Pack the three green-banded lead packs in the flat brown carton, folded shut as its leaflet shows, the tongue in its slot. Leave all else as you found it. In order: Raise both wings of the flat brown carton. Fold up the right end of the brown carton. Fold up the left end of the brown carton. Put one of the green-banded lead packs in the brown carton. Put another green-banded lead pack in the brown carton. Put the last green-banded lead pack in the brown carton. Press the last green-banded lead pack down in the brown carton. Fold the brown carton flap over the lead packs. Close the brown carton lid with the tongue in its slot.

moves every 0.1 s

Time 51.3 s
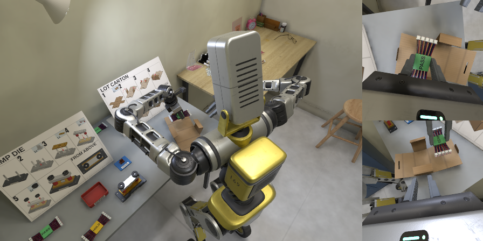C547 R536720465431564468458500591026e643671467 L499724468534593516543500410039e448657397

hold
hold
L501516499500501500500
L502531496
L506531488
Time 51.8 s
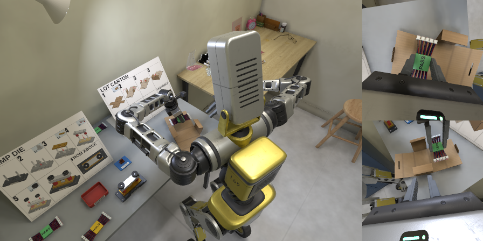C547 R536720465431564468458500591026e643671467 L499731468534593516542500409039e448660398

L509521481
R500500500 L510516476
L511515476
L511514477e496499496
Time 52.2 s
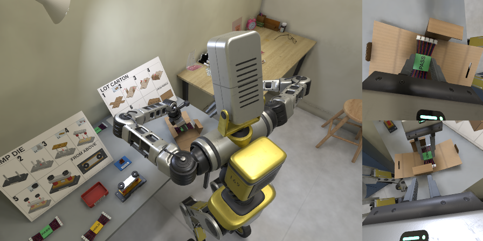C547 R536720465431564468458500591026e643671467 L504740457534593516542500409039e445662395

L509512480e497498498
L506510486
L504507492
L502504496
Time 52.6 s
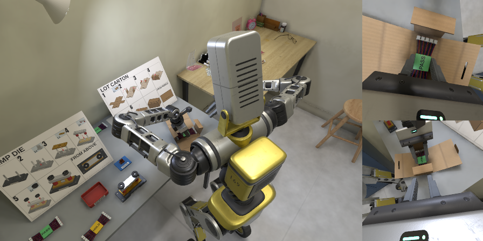C547 R536720465431564468458500591026e643671467 L507743452534593516542500409039e445662394

hold
hold
hold
L500500500500500500515
hold
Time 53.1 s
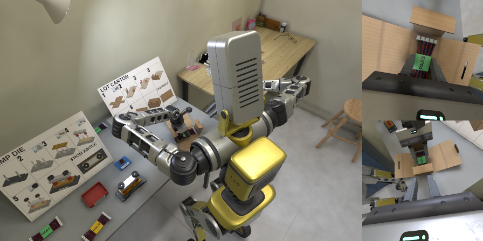C547 R536720465431564468458500591026e643671467 L507744452534593516542500409053e445662394

hold
hold
L500489500
L499469500
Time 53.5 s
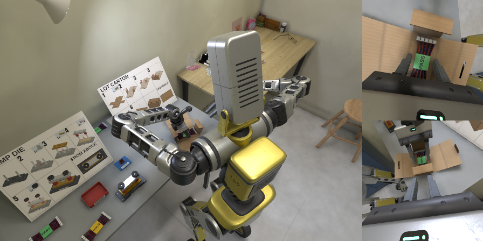C547 R536720465431564468458500591026e643671467 L507740452534593516542500409054e444661394

L495459499500497499500
L487463498501491498500
L477475496502484496500
L465487494504477495500
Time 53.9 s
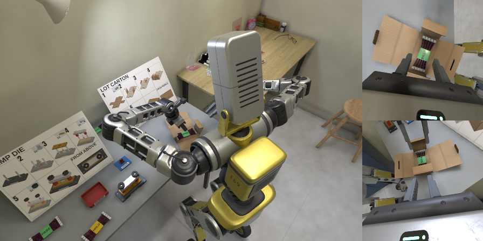C547 R536720465431564468458500591026e643671467 L499726450534591525558500418054e439654385

L457496493505472494500
L453500493505469494500e482498456
L452501492506468495500e485499455
L451500492507468496500e488503456
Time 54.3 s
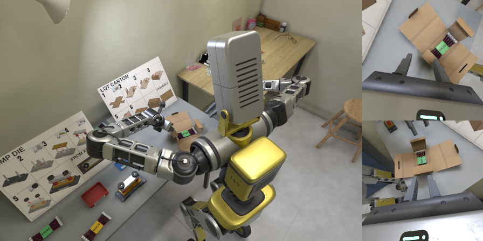C547 R536720465431564468458500591026e643671467 L479726447524585547588501453054e431653366

L450501492508469496500
L449501492508468497500
L449501491508468498500
L448500491508468500500
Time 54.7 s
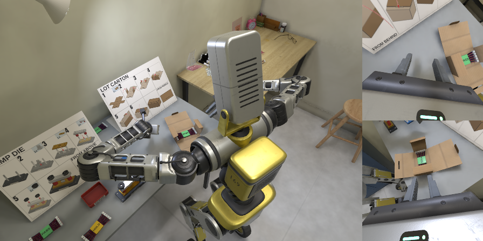C547 R536720465431564468458500591026e643671467 L457726443501578563600500498054e429659348

L447500490508468501500
L447500489508468502500e502511481
Re500501500 L447500488508467503500e501508487
L447500488508467503500e501508493
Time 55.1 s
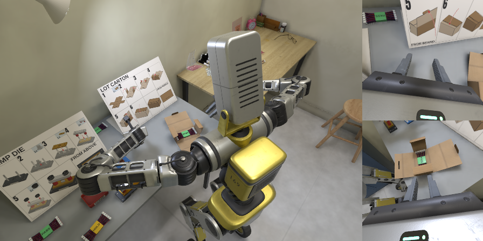C547 R536720465431564468458500591026e643671467 L437726438472570565592500540054e429664338

L450500488507470504500
L457500489506474504500
L469500491504480503500
L480499494502487502500
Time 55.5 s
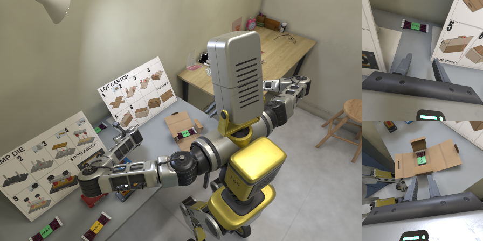C547 R536720465431564468458500591026e643671467 L418726433443563554568499573054e429667338

L490500497501494502500
L496500499
hold
hold
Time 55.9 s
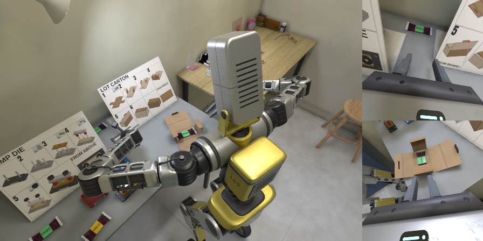C547 R536720465431564468458500591026e643671467 L416726432441561552566500575054e429667339

L486505511501499501472
L471510522
L464513526501500501500e499502522
L464511525502500502500e500503523
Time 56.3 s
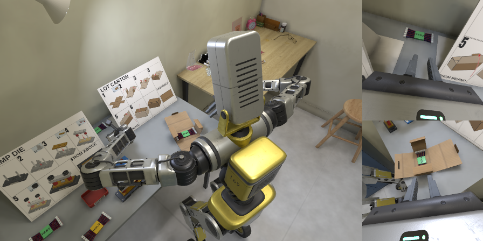C547 R536720465431565468458500591026e643671467 L403730441439560552565500576026e429669345

L465510525502500502500e501505524
L465511525501500502500e502507526
L464510525501499501500e503507528
L464509525501499501500e505508531
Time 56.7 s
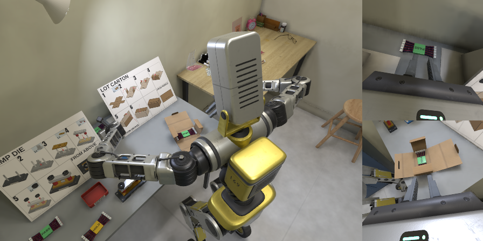C547 R536720465431565468458500591026e643672467 L390734450437557553564500576026e430671356

L464508526501499501500e508508533
L465508526e511508536
L468510525500499501500
L472511521500498501500
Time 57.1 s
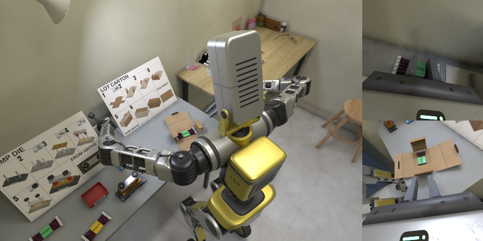C547 R536720465431565468458500591026e643671467 L374738461436556552563500577026e434675372

L482513513
L491513505501499500500
L496509501
hold
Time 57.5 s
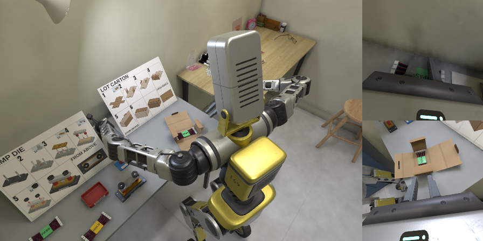C547 R536720465431565468458500591026e643671467 L369743464435556552562499579026e439681380

hold
hold
L502500499499500500492
L504500498499501500500
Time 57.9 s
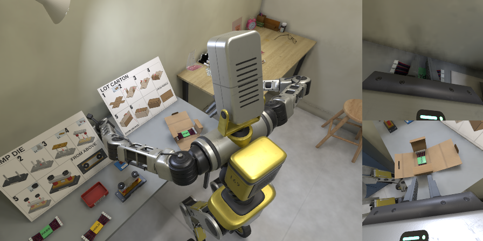C547 R536720465431564468458500591026e643671467 L370743464435556551562500578018e439681380

L507500498500502500500
L509500499501503500500
L511501500500504500500
L512501499500504500500
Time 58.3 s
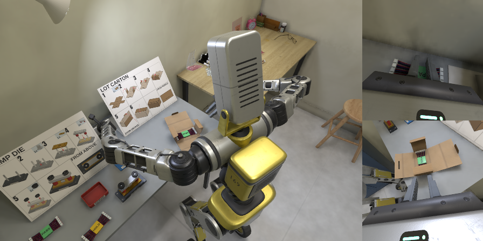C547 R536720465431564468458500591026e643671467 L374743464437556555566500575018e437680376

L515502494499503499500
L517502487498502498500
L519502483498501498500e490492479
L519502482498500498500e492491479
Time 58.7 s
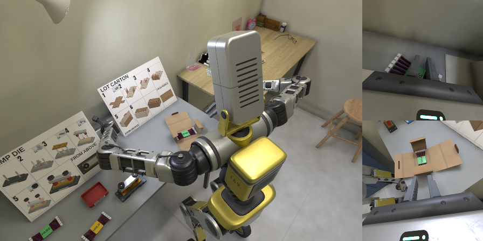C547 R536720465431564468458500591026e643671467 L381743458440558555567500574018e433677368

L521503481497500497500e493492480
L523503479496500496500
L524503477496499495500
L524501477496499495500
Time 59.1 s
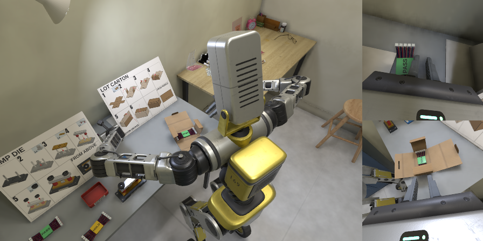C547 R536720465431564468458500591026e643671467 L391743449443564552567500574018e431674359

L524500478496500495500
L524500478495500494500
L524500478495500495500e497489485
L524500478496500495500
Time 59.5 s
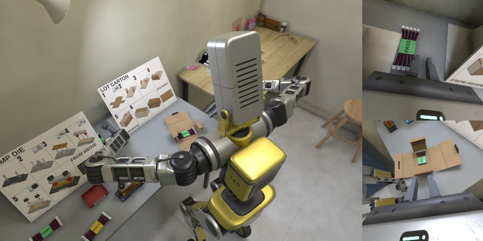C547 R536720465431564468458500591026e643672467 L402743440448571547567500574018e429671351

L524501480496499496500
L524501483496499496500
L524503488497499496500
L522503492498499497500
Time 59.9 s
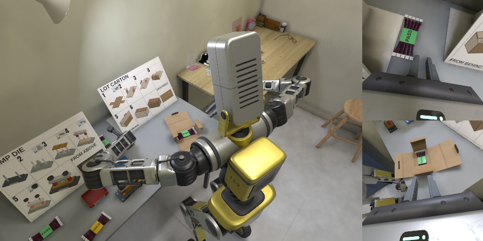C547 R536720465431564468458500591026e643672467 L413744434451576544566499575018e429670346

L517500496499499499500
L511498498499500499500
L505487500
L500474501499503499500
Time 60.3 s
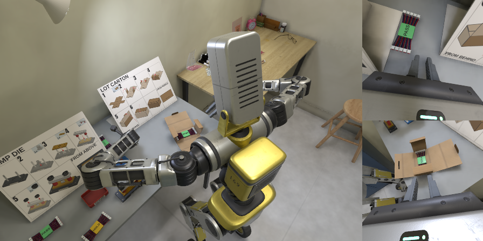C547 R536720465431564468458500591026e643672467 L417740433452577543566500575018e429669345

L500471502497510498500
L502476501496519496500e500482484
L505482499494526495500
L506485497493530496500
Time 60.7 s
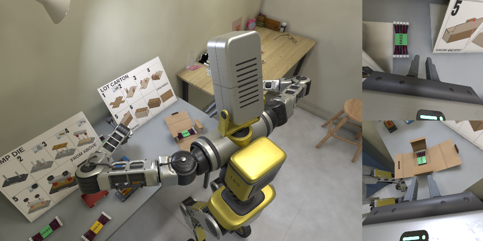C547 R536720465431564468458500591026e643671467 L418730433471582549586500552018e429662338

L506488497492531497500
L506489497492531497500
L506491496491532498500
L506493495491532499500
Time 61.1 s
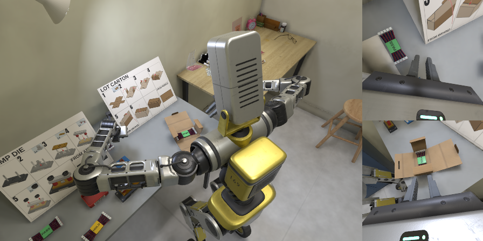C547 R536720465431564468458500591026e643671467 L420725431496589545600500508018e430659336

L506496495491532500500
L505497495491532501500
L504499494491532502500
L504501494492531503500e499497517
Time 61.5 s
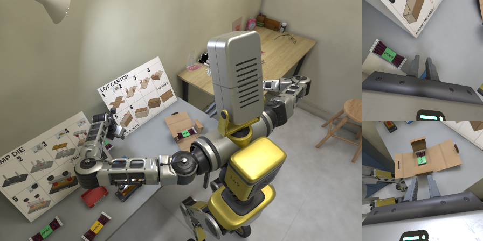C547 R536720465431564468458500591026e643671467 L422724429513594531592500461018e429659341

L503503494493527504500e499497517
L502503495494523504500e500496513
L501503496496516503500e500498509
L500502498498509501500
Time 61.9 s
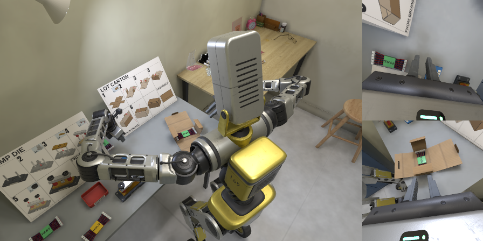C547 R536720465431564468458500591026e643671467 L423725427516597520578500437018e429657347

L500501499499504500500
L500501500
hold
hold
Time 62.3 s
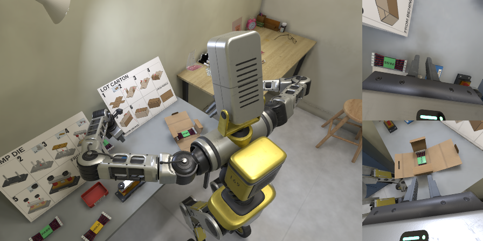C547 R536720465431564468458500591026e643671467 L423726427517597518575499434018e429657348

L499492510502486499540
L498484520504473498540
L498484523505468498540
L496489522505468498540
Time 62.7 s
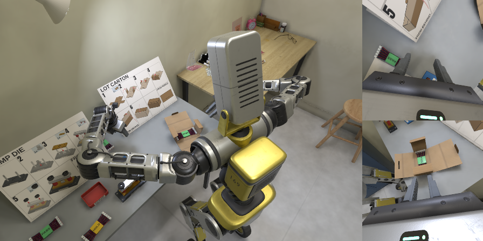C547 R536720465431564468458500591026e643671467 L422721433511596527592500461060e429656348

L494494519505468499536
L492497516505467500500
L489500512506467500500
L486504508506468500500e501494502
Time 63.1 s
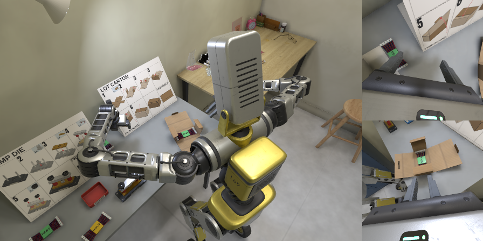C547 R536720465431564468458500591026e643671467 L418720441494592538599500515096e429655350

L484508503505468501500e500497502
L482510500505467502500e500500503
L480515496505467502500
L479518494505468503500
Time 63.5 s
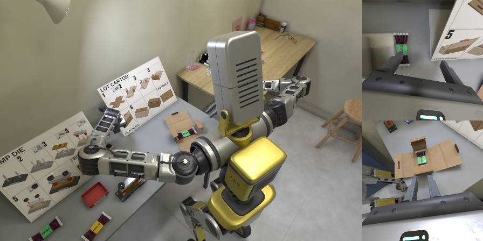C547 R536720465431564468458500591026e643672467 L410725440473589536581500559096e429655351

L480518493504472503500
L483518493503476502500
L488514495502483502500
L494509497501491501500
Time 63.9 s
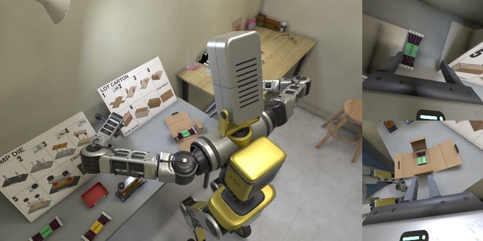C547 R536720465431565468458500591026e643671467 L404732438460587530559500581096e429658354

L497504498500496501500
hold
hold
hold
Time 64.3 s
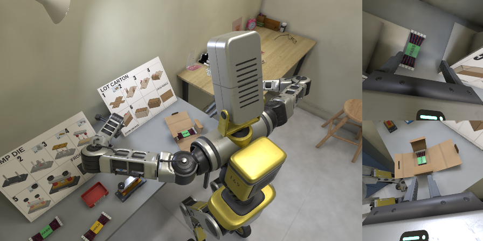C547 R536720465431564468458500591026e643671467 L403732437459586528557500582096e429658355

L489513504
L479525508500499499500
L481523506
L489513502500499500500
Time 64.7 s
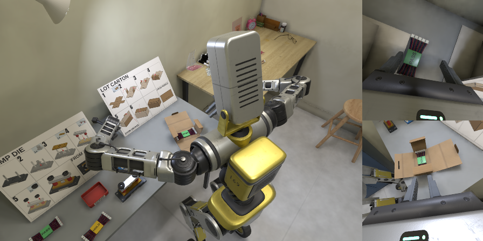C547 R536720465431565468458500591026e643671467 L396740439459587528556500583096e429662359

L496508499
L499508500
L501506503500502500500
L504503504500504500500
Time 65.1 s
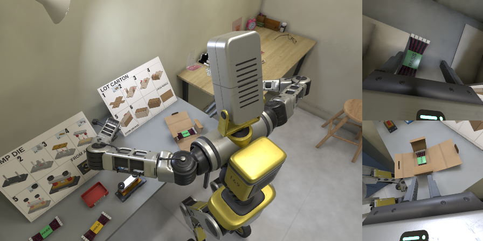C547 R536720465431564468458500591026e643671467 L396743440460587528557500582096e430664360

L504502503501504500500
L502502502
L500502501500501500500e500497503
Re501498500
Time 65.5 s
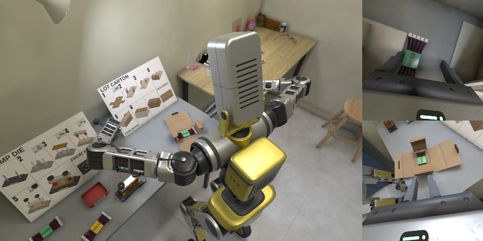C547 R536720465431564468458500591026e643672467 L397744441460587530560500580096e430663361

hold
L500501500
hold
hold
L500498501
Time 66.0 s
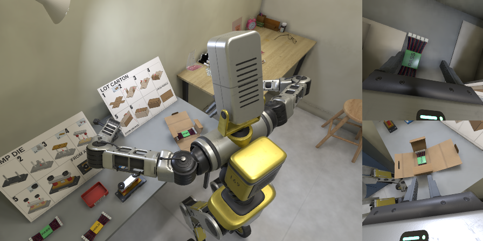C547 R536720465431564468458500591026e643671467 L397744441460587530560500580096e430663361

L501498502
L502500503
L501502502500501500500
L500502501
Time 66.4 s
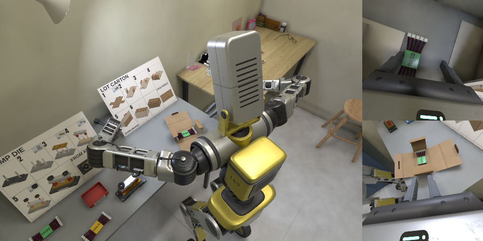C547 R536720465431564468458500591026e643671467 L397744442461587530560500580096e430663362

hold
hold
L500500500500500500460
L500500500500500500460
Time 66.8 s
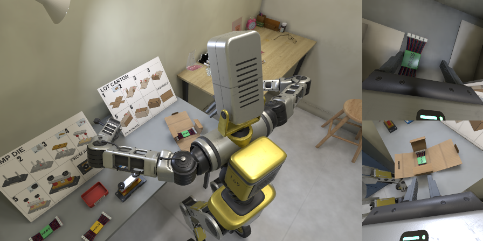C547 R536720465431564468458500591026e643671467 L397744442461587530561500579081e430663362

L500500500500500500460
L500500500500500500461
hold
hold
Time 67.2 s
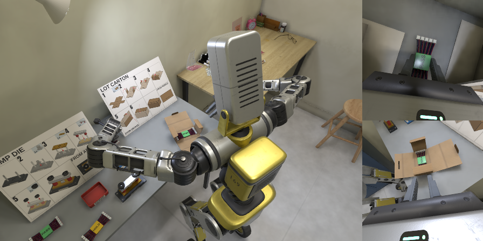C547 R536720465431564468458500591026e643671467 L397744442461587530561500579039e430663362

L501498500
L503486500500501500500
L506473500500504500500
L517472500500510500500
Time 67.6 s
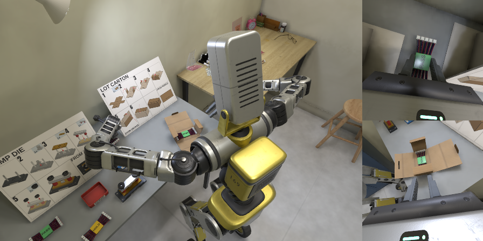C547 R536720465431564468458500591026e643671467 L399737442462587532564500577039e430660359

L530479501500516500500
L543487502500523500500
L553492502500528500500
L558495503500531500500
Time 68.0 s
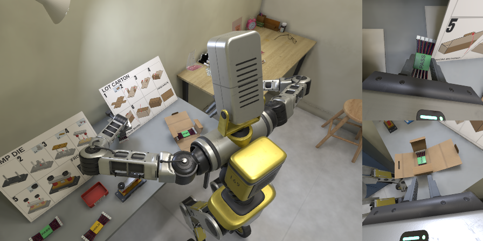C547 R536720465431564468458500591026e643671467 L419731442475586544587500549039e429657352

L559495505500532499500
L558495507500532499500e501495503
L557495508500532500500e501493508
L557495510500532500500
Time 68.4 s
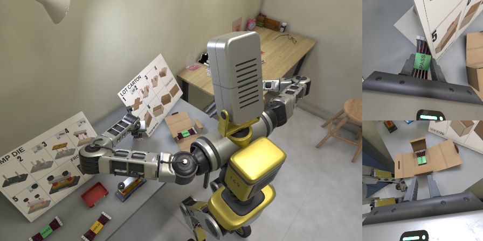C547 R536720465431564468458500591026e643671467 L444729446498587550600501503039e429655352

L556495513500532499500
L555496515500532499500
L554495518500531500500
L553495519500531500500
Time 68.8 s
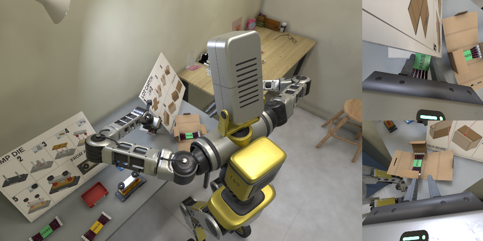C547 R536720465431565468458500591026e643671467 L468727453521587545590500457039e430655363

L552495521500532500500e512502540
L551494523501532500500
L550495524501531500500
L544496521500528499500
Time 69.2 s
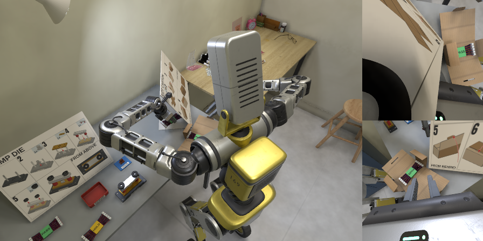C547 R536720465431565468458500591026e643671467 L489725463538587531562502421039e437657381

L537496518499524498500
L525497512499516497500
L514498508500509499500
hold
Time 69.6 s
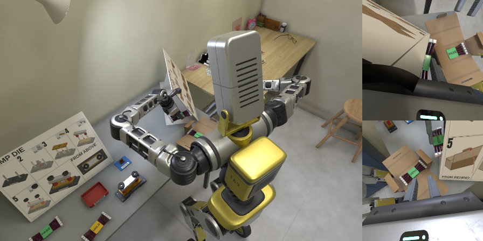C547 R536720465431565468458500591026e643671467 L499724468545586521543500410039e443662392

L501500501
hold
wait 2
R493508517501505497500
R485516533502510494500
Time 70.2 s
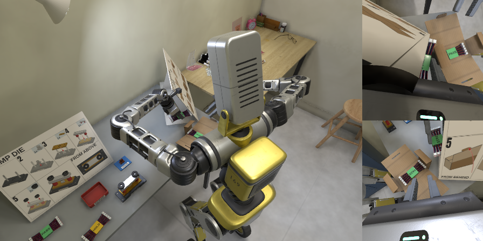C547 R535721468431566470460500592026e642672468 L499724468545586522543500410039e444662393

R482519539502511492500
R482519540502511492500
R483519538502511493500
R484519533502510494500
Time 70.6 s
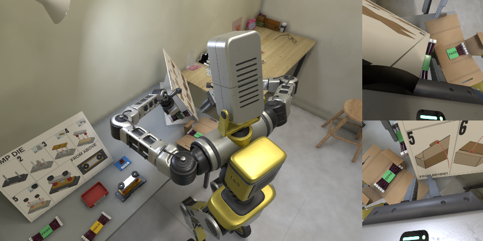C547 R527728483434573481474501596026e631677474 L499724468545586522543500410039e444662392

R485518521502507496500
R486517508
R488511501
R489505498501501500500 L499500499500501500500
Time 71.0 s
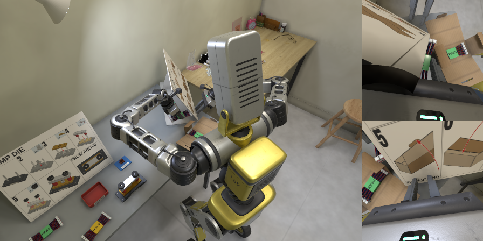C547 R521736490437576488482501598026e623680477 L499724468545586522543500410039e444662392

R489501495501502500500 L494500496500503500500
R489500492500504500500 L487500493500504500500
R488499491500505500500e493497504 L484500491500504500500
R488499491500505500500 L484498488500505500500
